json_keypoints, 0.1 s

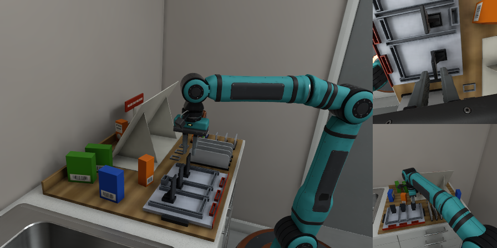R 533 49 129, 0 -3 -100, 97 -23 0, 20. Base. Camera 560 901 554, -1 -93 -36, -100 -1 6
{"arm": {"points": [532.8, 52.5, 248.5, 513.2, 54.1, 128.4, 552.1, 44.9, 128.6]}, "base": [0.0, 0.0, 0.000]}

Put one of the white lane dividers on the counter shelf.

{"arm": {"points": [525.1, 30.9, 275.4, 505.8, 28.4, 155.3, 545.7, 29.5, 155.5]}, "base": [0.1, 0.1, 0.000]}
